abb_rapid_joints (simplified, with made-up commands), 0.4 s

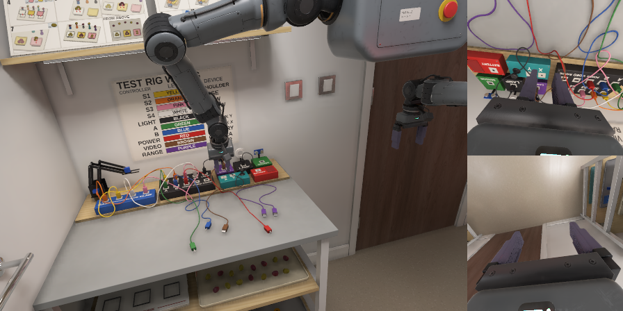R joints -46 -7 8 132 -10 -86 0, 175 -260 961, 0 0 -100, 0 100 0, 94. L joints 20 84 -77 109 -16 -23 92, 302 456 931, 31 -2 -95, 6 100 0, 32. Torso joints 720. Base. Camera -687 553 1431, 90 -13 -41, -19 -98 -10
T_ROB_R: MoveAbsJ [-45.6,-6.8,7.6,132.2,-10.0,-86.1,-0.2], v10, fine, tool0;
T_ROB_R: g_MoveTo 94.0;
T_ROB_L: MoveAbsJ [20.2,84.2,-77.1,108.7,-16.1,-22.6,92.2], v10, fine, tool0;
T_ROB_L: g_MoveTo 31.9;
Set_torso [719.9];
Set_base [0.0,0.0,0.0];

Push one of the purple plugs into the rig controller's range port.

T_ROB_R: MoveAbsJ [-45.5,-6.8,7.6,132.1,-10.0,-86.1,-0.2], v10, fine, tool0;
T_ROB_L: MoveAbsJ [25.2,77.5,-76.4,109.1,-43.0,-25.5,102.3], v200, fine, tool0;
T_ROB_L: g_MoveTo 34.9;
Set_base [0.0,0.1,0.0];
